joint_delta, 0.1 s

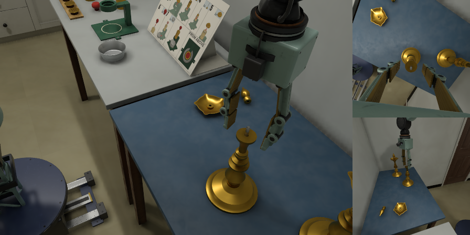R joints -48 51 79 0 50 116, 645 688 253, 0 0 -100, 93 38 0, 83. Torso joints 235. Camera 970 332 730, -63 34 -70, 46 89 2

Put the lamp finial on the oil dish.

R481501473500526519540
